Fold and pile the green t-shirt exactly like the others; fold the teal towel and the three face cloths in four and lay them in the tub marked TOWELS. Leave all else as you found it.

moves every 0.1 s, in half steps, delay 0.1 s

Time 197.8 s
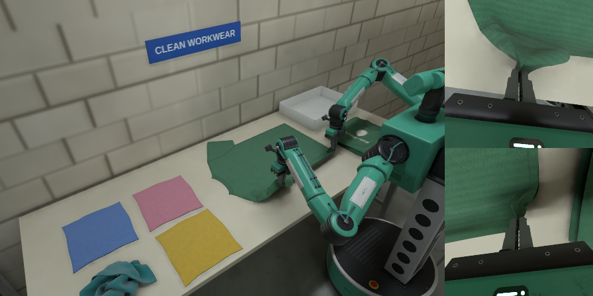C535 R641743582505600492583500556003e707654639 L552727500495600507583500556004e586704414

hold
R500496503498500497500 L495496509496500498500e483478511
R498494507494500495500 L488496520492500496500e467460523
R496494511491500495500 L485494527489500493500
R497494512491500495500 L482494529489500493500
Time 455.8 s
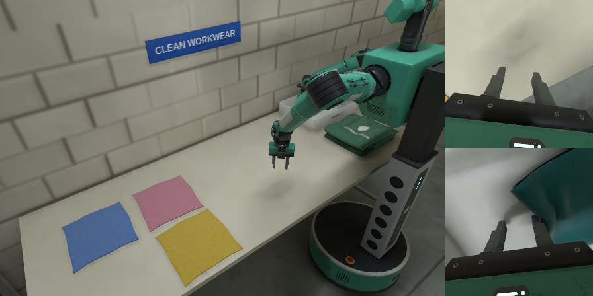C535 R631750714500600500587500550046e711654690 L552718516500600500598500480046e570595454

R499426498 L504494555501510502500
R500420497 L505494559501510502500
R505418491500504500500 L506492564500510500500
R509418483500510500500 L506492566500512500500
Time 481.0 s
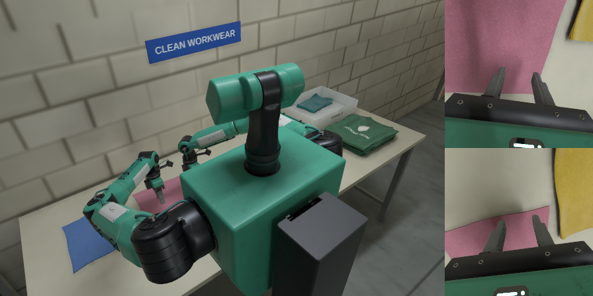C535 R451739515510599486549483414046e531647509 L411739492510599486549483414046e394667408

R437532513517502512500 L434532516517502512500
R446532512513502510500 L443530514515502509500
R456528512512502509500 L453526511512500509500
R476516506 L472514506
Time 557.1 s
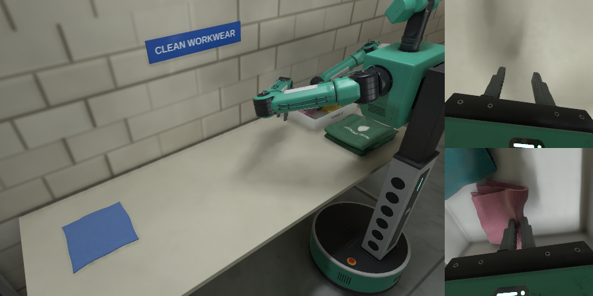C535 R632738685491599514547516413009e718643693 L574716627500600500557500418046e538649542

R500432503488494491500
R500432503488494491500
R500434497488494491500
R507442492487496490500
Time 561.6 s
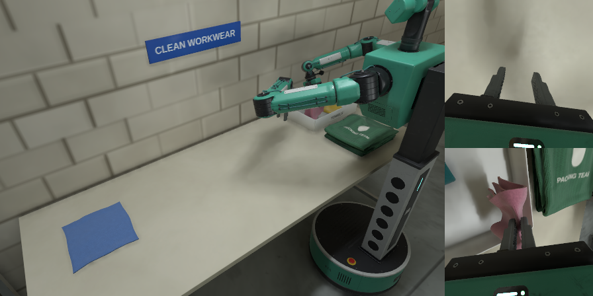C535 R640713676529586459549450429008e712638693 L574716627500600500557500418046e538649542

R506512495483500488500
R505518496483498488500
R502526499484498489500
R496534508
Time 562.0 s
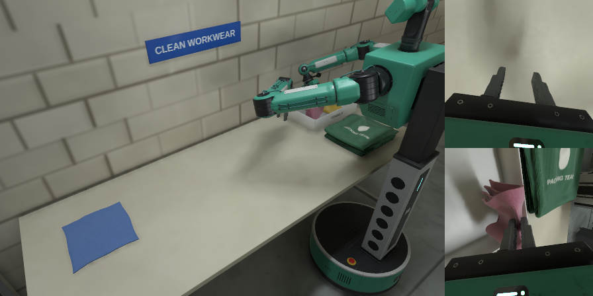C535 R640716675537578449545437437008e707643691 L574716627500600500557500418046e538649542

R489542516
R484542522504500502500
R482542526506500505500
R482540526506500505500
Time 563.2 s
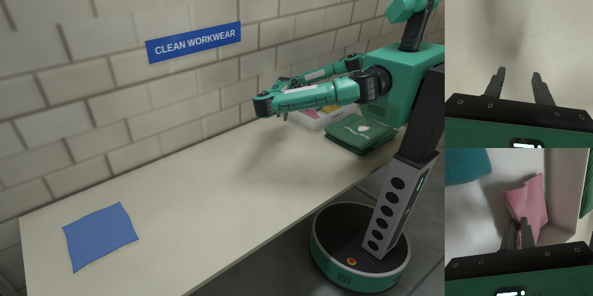C535 R630741689533582453547443433008e689658679 L574716627500600500557500418046e538649542

R496530508505500504500
R498526504505500504500
R501524502505500504500
R503514500
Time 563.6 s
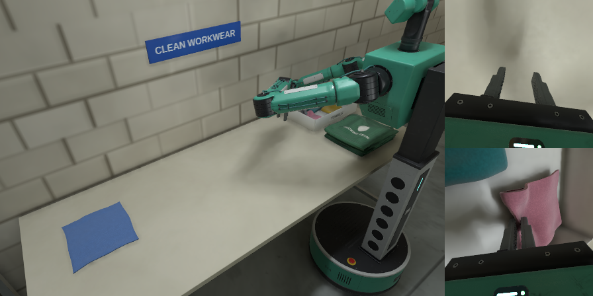C535 R628748691531584456549446431008e686662675 L574716627500600500557500418046e538649542

hold
L503498500
hold
R503502498 L500498497
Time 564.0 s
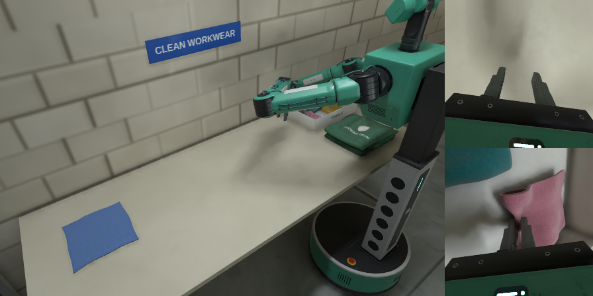C535 R628750691530585457549447431008e685662675 L574716627500600500557500418046e538649542

R505494496505500504500 L495498481500498500500
R507482492506500505500 L486496463500496500500
R508474491506500505500 L480496452500496500500
R505470491506500505500 L480496445500496500500
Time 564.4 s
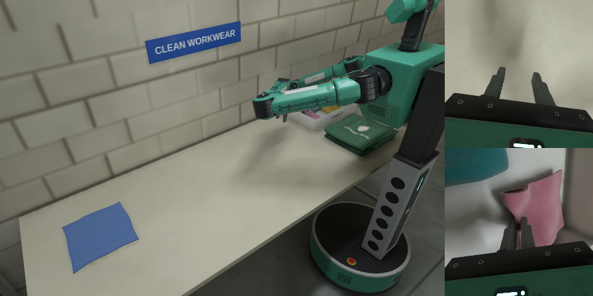C535 R629748690529587459550450429008e689660678 L572716622500600500559500419046e537649537

R507466492508500507500 L476498440500496500500
R507462492508500507500 L474498437500494500500
R508462491508500507500e527466522 L472496431500494500500
R508460491508500507500 L471496426500494500500
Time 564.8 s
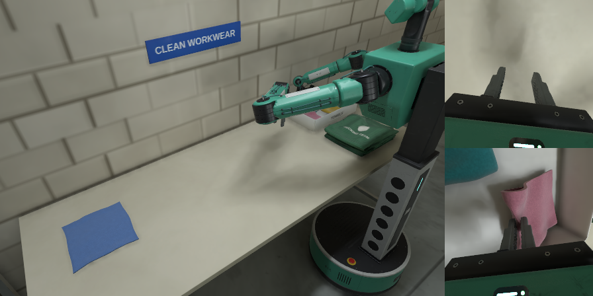C535 R630741689525590464552456427008e697654684 L566716609500600501562500421046e535647524

R508458491508500507500 L470496422500494500500
R508458491509500505500 L470496419497494500500
R508454491511500507500 L468496416497494500500
R507452489509500508500 L469498415500492500500
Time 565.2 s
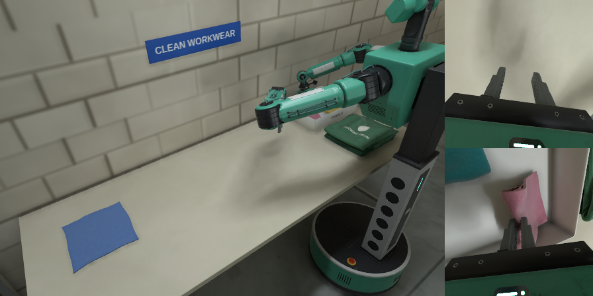C535 R631733686521593471554464424008e704646689 L559715592500600500565500424046e536642505

R508450491509500508500 L471498411500492500500
R508450491511500507500 L473496410500490500500
R509450488511500507500 L476496407500490500500
R508450491509500508500 L480498406500490500500
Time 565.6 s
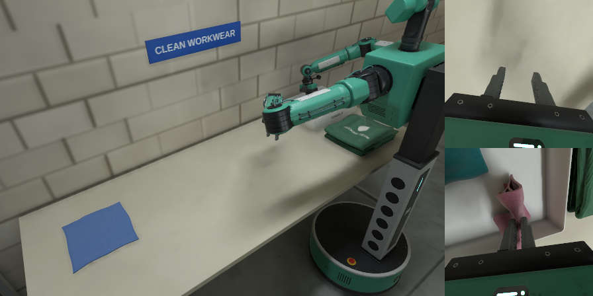C535 R633723684516596478556473421008e710639692 L552715573500600500570500429046e541635486

R508450491508500507500 L485498408498488501500
R507450489509500505500 L490500409498486501500
R506452488511500507500e516466505 L496500410500486500500
R506452488509500508500e516464505 L500500412500486500500e546464439
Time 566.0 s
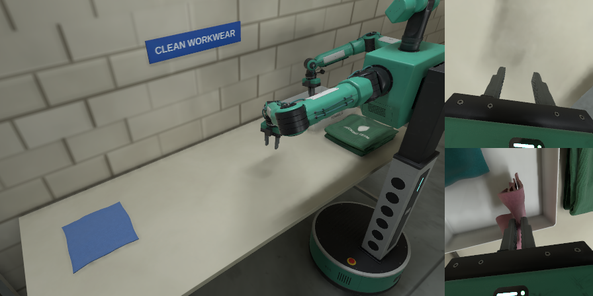C535 R634712682512598485557481420008e715632694 L548716553500600500576500436046e550626468

R504454489509500508500 L505500415500486500500e550472441
R503458488509500505500 L507502418500486500500
R500456487509500505500 L508498423498486501500
R499460483508500507500 L511500426498486501500
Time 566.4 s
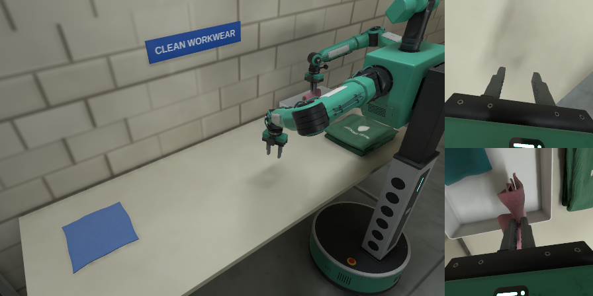C535 R634703679506599491557489419008e719624695 L549716535500600500583500444046e561618455

R495466481506500505500 L510502431500488500500
R493470478506500505500 L510502434500488500500
R489476476506500505500 L509500437500488500500
R486482475505500504500 L510500444500490500500e539482475
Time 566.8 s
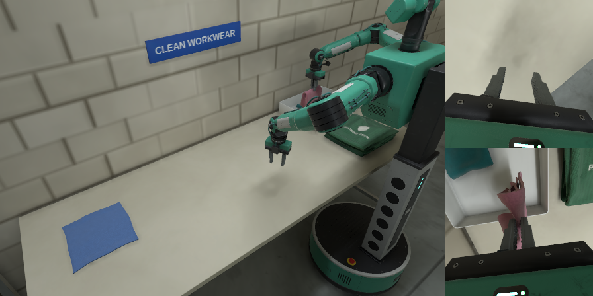C535 R633696675503600496557496418008e719620695 L550717520500600500588500452046e571610447

R487484477505500504500 L509500450500490500500e536484477
R490488480504500505500 L507500457500492500500
R496492488 L505498474
L504498492
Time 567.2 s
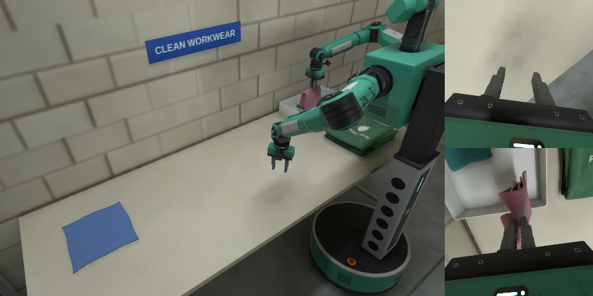C535 R629693671500600500558500418008e717618694 L551717510500600500591500458046e579606442

hold
L503498500
hold
hold
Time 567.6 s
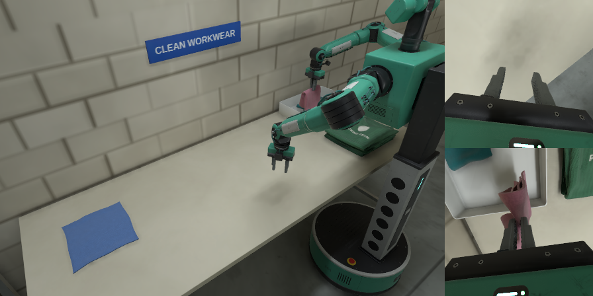C535 R629693671500600499558499418008e716618694 L551717510500600500591500458046e580605442

hold
hold
hold
hold
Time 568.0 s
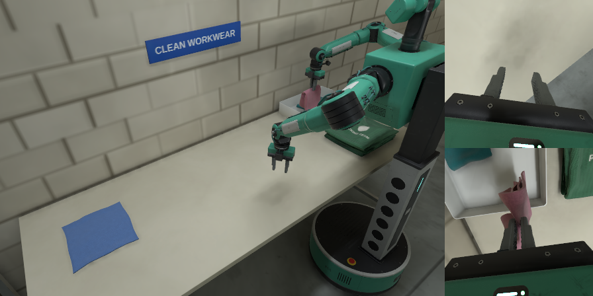C535 R629693671500600499558499418008e716618694 L551717510500600500591500458046e580605442

hold
hold
hold
hold
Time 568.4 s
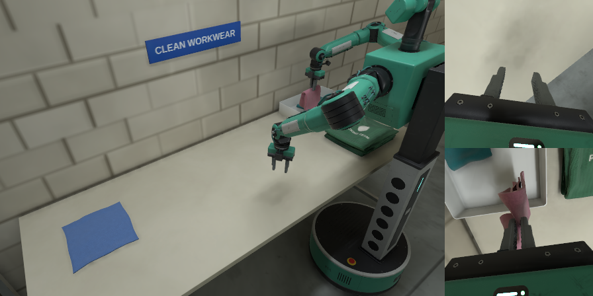C535 R629693671500600499558499418008e716618694 L551717510500600500591500458046e580605442

hold
hold
hold
hold
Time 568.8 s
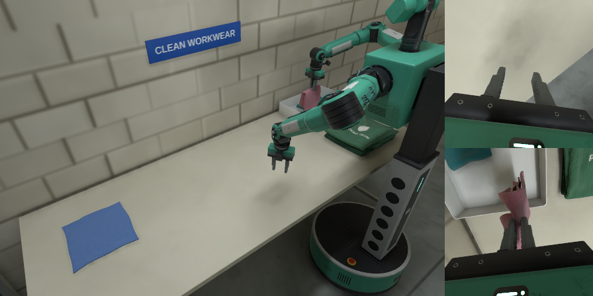C535 R629693671500600499558499418008e716618694 L551717510500600500591500458046e580605442

hold
hold
hold
R506498495503492500500 L501496517500502500500
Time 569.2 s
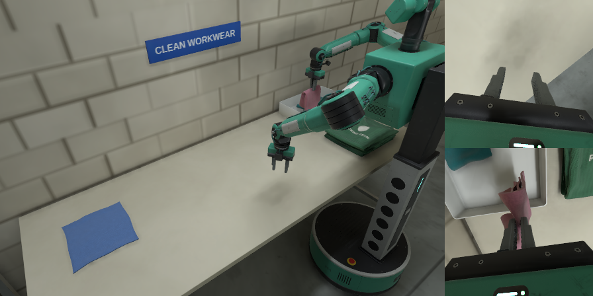C535 R629693671500600499558499418008e716618694 L551717510500600500591500458046e580605442

R509496493503484500500 L498496537500506500500
R512496493500480500500 L498496550500510500500
R512496493500480500500 L496496554500510500500
R514496492501478502500 L496496556498510501500
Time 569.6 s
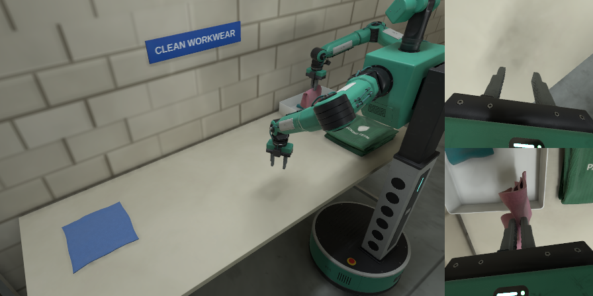C535 R631693669501600500566499425008e717618694 L550717518500600500588500453046e575608444

R515494491501474502500 L495496562500512500500
R517494489500472500500 L496496566500512500500
R517494487500472500500 L496494569501512502500
R517496487500470500500 L496494574501514502500
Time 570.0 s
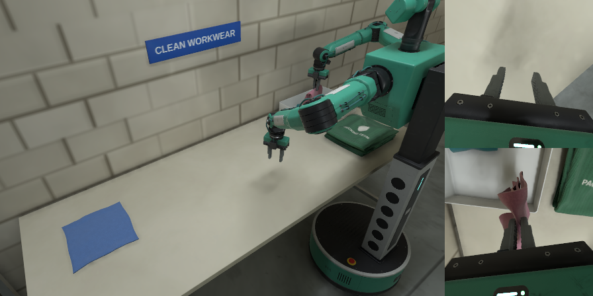C535 R634692667500600500579500439008e719617695 L549716532501600500584499446046e566614451

R517496487500468500500e508492501 L497494578500514500500
R519494485500466500500 L498496582500514500500
R519494485500466500500 L501496586500514500500
R521496484500466500500 L505494588500514500500
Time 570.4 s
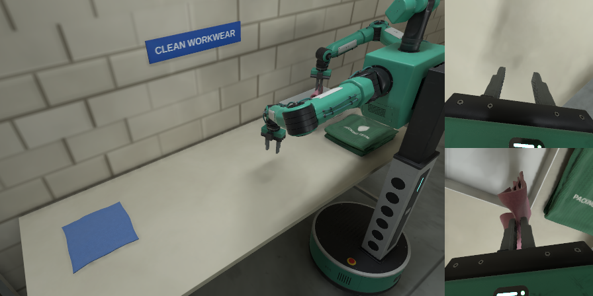C535 R637692664500600500591500459008e721616695 L548716549500600500578500437046e555622462

R522496486500466500500 L511492590501514502500
R521496484500464500500 L517494591501512502500
R519496482500464500500 L520494591500512500500e458538586
R521498481500464500500 L524496590500510500500e462534588
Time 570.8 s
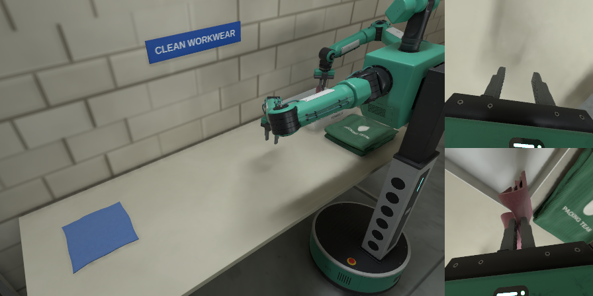C535 R641691661501600500599499484008e724616695 L550715568500600500571500430046e545632477

R522498483500466500500 L529494589501510502500e467530591
R522498483500466500500 L532494587500510500500
R521498481501466502500 L533494585500508500500
R520500480500468500500 L535496581500506500500
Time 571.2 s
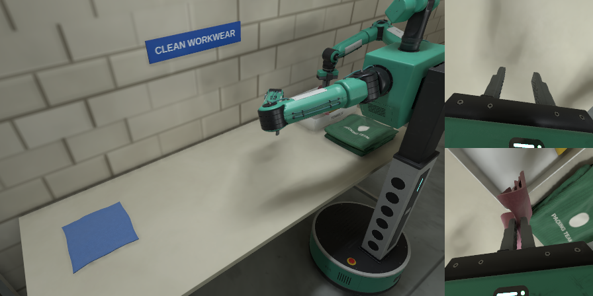C535 R644691657501600500600499510008e726616695 L556714588500600499566499425046e538638496

R519498482500468500500 L534494580501506502500
R519498482500470500500 L533494575501508502500
R519498482500470500500 L534494573e494512583
R518500484500472500500 L533496568500506500500
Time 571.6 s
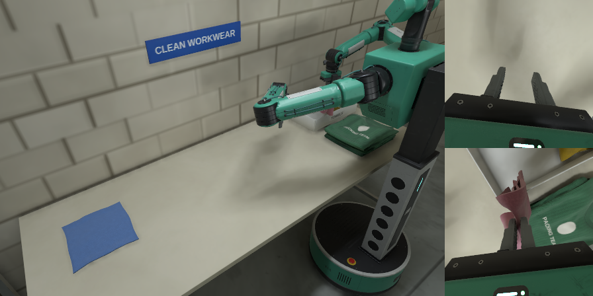C535 R648691653501600500595499532008e727616695 L563713605500600499562500422046e535644515

R516498485500474500500 L530496565
R515498486500476500500e503494500 L527496558502504499500
R513498487500478500500 L526496553503504500500
R512500486500480500500 L524496547501504502500
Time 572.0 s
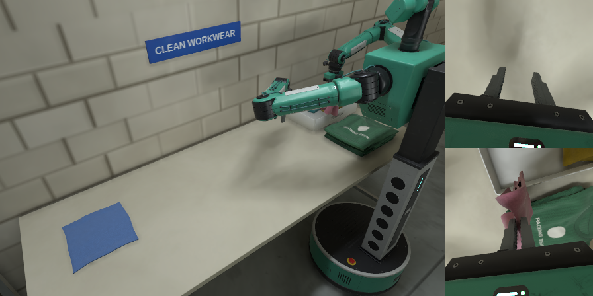C535 R651691651501600500587499549008e728616695 L569713618500600500560499420046e536646530

R511500489500482500500 L522496541500504500500
R508498494501490502497 L512496526
hold
R502498496500498500500
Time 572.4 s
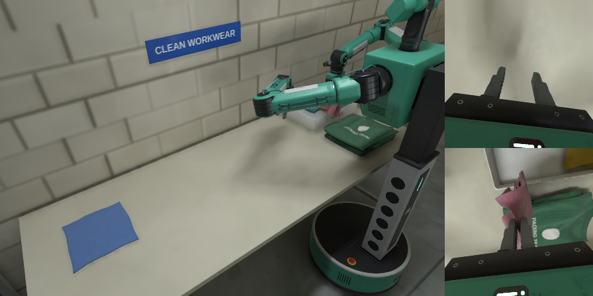C535 R653691649500600500582500557007e729615696 L572712626500600500558499418046e537648540

hold
hold
hold
hold
